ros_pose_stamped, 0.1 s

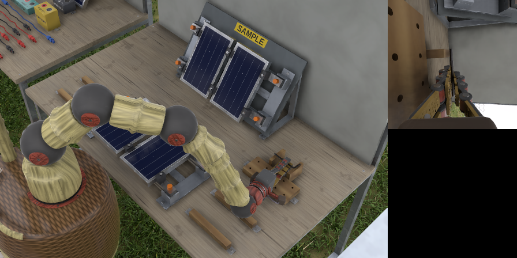R 730 -346 61, 97 19 -17, 17 0 98, 3. Base. Camera -280 -1014 1475, 45 52 -73, 75 -66 0
pose: {position: {x: 0.7300, y: -0.3458, z: 0.0613}, orientation: {x: 0.497, y: 0.581, z: 0.503, w: 0.402}}
gripper: {position: 0.0033}
base: {forward: 0.0000, left: 0.0000, turn_left: 0.000}

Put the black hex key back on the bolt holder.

pose: {position: {x: 0.7291, y: -0.3458, z: 0.0582}, orientation: {x: 0.500, y: 0.582, z: 0.503, w: 0.398}}
gripper: {position: 0.0000}
base: {forward: 0.0000, left: 0.0001, turn_left: 0.000}
